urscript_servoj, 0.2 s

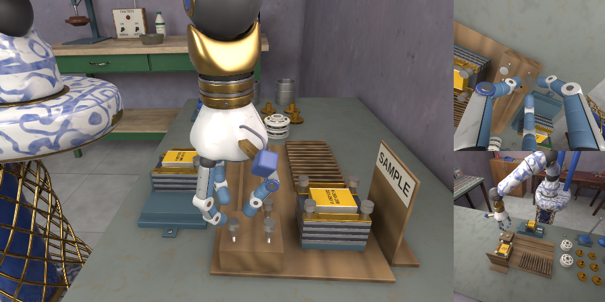R joints 1 56 -45 89 46 56 122, 512 -262 103, 0 1 -100, -100 6 0, 30, tips 0 -23 147, 20 12 146, -20 12 147. Torso joints 576. Base. Camera 541 -579 355, -9 88 -47, 100 8 -3
servoj([0.0261, 0.9704, -0.7849, 1.5465, 0.7992, 0.9747, 2.1327])
rq_move(201)
set_thumb([0.000, -0.023, 0.147])
set_index([0.020, 0.012, 0.146])
set_middle([-0.020, 0.012, 0.147])
set_torso([0.576])
set_base([0.000, 0.000, 0.0000])

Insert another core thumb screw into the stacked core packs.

servoj([0.0278, 0.9791, -0.7798, 1.5432, 0.8038, 0.9689, 2.1335])
set_index([0.020, 0.012, 0.147])
set_middle([-0.020, 0.011, 0.147])
